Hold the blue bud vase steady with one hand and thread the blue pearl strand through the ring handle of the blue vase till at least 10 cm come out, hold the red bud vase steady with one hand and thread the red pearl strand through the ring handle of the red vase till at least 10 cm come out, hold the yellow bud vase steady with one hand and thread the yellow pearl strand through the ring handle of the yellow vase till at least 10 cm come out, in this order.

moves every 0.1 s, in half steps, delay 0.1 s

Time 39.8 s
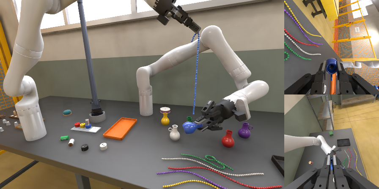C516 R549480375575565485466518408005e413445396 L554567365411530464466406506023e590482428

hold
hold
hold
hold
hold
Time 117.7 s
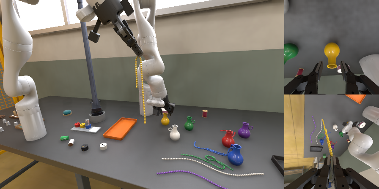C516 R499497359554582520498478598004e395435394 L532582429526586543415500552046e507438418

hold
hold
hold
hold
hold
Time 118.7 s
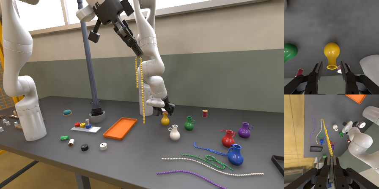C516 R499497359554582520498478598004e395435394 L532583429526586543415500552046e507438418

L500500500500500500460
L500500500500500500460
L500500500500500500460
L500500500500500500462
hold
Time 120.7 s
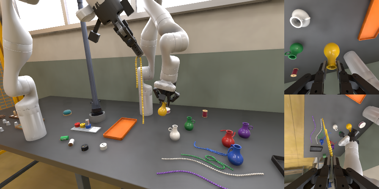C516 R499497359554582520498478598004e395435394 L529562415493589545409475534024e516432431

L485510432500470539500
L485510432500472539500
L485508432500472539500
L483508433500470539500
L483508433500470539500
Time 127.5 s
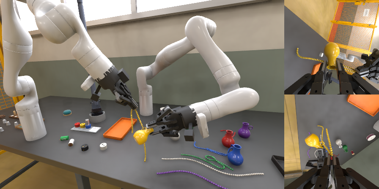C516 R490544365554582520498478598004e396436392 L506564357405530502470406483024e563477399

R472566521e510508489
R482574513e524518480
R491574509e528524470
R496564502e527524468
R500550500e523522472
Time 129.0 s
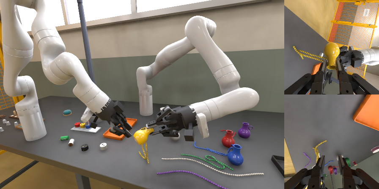C516 R484573370554582520498478598035e404443382 L506564357405530502470406483024e563477399

R495494504 L500496509499502498500
R491486509 L502494519499506494500
R486476513 L503492531501510487500
R480466518 L503488545500514480500
R474450525 L506484557498518477500
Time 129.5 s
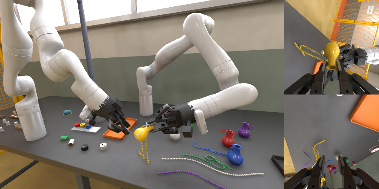C516 R482570372554582520498478597035e401441384 L506563362406535506465408484024e560473401

R469440529 L507484565499520474500
R467434528 L507484569500522471500
R468432527 L507482569500524470500
R474438525 L507482569500522470500
R480450520 L507482569500522471500
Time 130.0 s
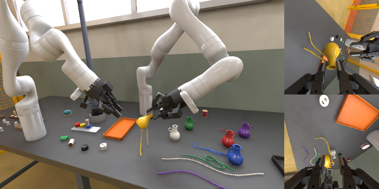C516 R473553379554582520498478598035e386431396 L508559380421558522440420494024e547454409

R486464513 L512484565500522471500
R491476509 L515484563502522471500
L522486558501522469500e451456546
R500498500 L528488553500522471500
L534490546500524471500
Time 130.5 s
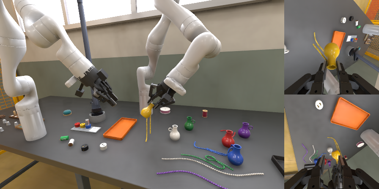C516 R470544383554582520498478598035e377427401 L512555398446577535420440508024e531439421

L539492544500522471500
L542492540500522470500
L543492542500522470500
L542492540500522470500
L542492540500522471500
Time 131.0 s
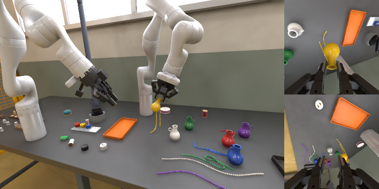C516 R470544383554582520498478597035e378427401 L523552411478587543410464526024e520432432

L544492539500522471500
L546492539500522471500
L551492536499518474500
L559494535498516477500
L573496531501514482500
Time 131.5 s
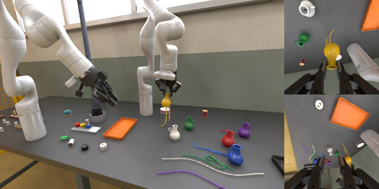C516 R470544383554582520497478597035e378427401 L536551422510589544411488544024e513427443

L581498525501510487500
L576504523500506491500
L561512519499504492500
L533528514499504494500
L501542508
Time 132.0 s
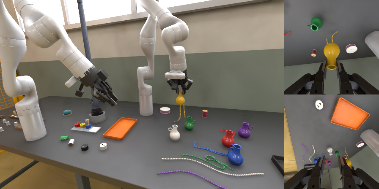C516 R470544383554582520498478598035e378427401 L555552429524587542414498552024e514426447

L470556502501502497500
L446564498
L437566497e497520440
L437564497e495524439
L442558497e489524441
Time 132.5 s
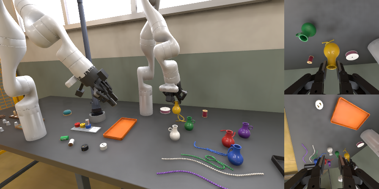C516 R470544383554582520498478598035e378427401 L547567430527586543415500553024e514430434

L449550499
L461540500
L471528500
L479518498
L488512499
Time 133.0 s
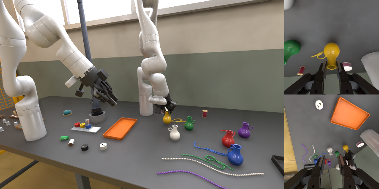C516 R470544383554582520498478598035e378427401 L534580429527587542415500553024e510437420

L494508501e484506488
L496504500e481504491
hold
hold
hold
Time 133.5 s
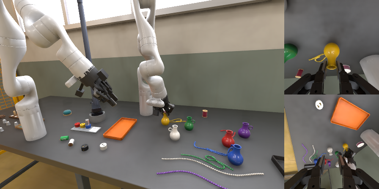C516 R470544383554582520498478598035e378427401 L532583429526587542415500553024e507438418

L502500499500500500522
hold
hold
hold
hold
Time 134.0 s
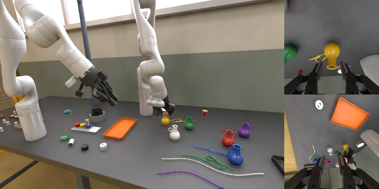C516 R470544383554582520498478598035e378427401 L533583429526587542415500553046e507438418

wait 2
L497496499
L496488495
L492476488
L491460484
L492442482
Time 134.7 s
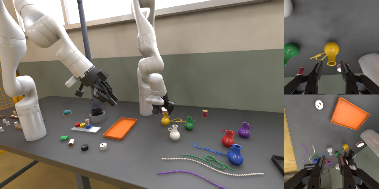C516 R470544383554582520498478598035e378427401 L531578427526587542415500553046e507436421

L497426484
L503416488
L511414491
L517420494502498499500
L518436496
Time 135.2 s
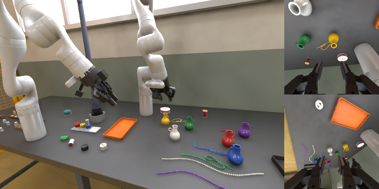C516 R470544383554582520497478597035e378427401 L532557424526587542415500553046e507428440

L514456498
L508476499
L504492500
hold
hold
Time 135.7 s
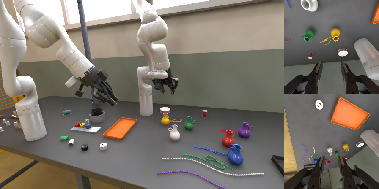C516 R470544383554582520498478598035e378427401 L535548423526587542415500552046e508426447

hold
hold
hold
hold
hold
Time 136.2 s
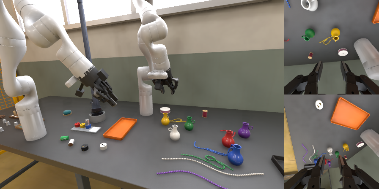C516 R470544383554582520498478598035e378427401 L535548423526587543415500552046e508426447

hold
hold
hold
hold
hold
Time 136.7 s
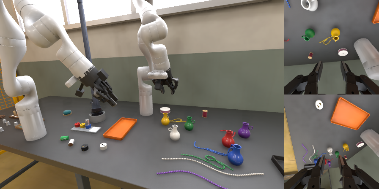C516 R470544383554582520498478598035e378427401 L535548423526587543415500552046e507426447

done
